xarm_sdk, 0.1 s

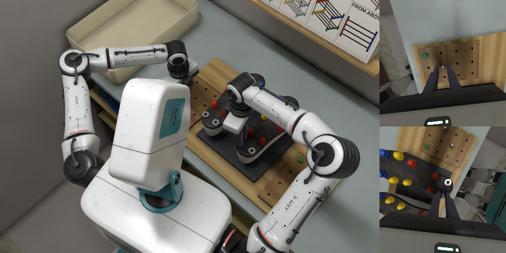R 392 -39 186, 0 0 -100, -100 -1 0, 16. L 493 236 65, 0 0 -100, 97 -24 0, 25. Base. Camera -190 -328 1344, 40 33 -85, 52 -85 -8
right.set_servo_cartesian([392.0, -39.0, 185.7, 179.9, 0.0, -89.6])
right.set_gripper_position(105)
left.set_servo_cartesian([492.5, 236.4, 64.8, -179.9, 0.0, 76.2])
left.set_gripper_position(169)
base.move(0.0, 0.0, 0.0)

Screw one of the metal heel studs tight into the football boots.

right.set_servo_cartesian([392.0, -39.0, 187.7, 179.9, 0.0, -89.6])
right.set_gripper_position(205)
left.set_servo_cartesian([492.0, 236.4, 65.0, -179.9, 0.0, 76.2])
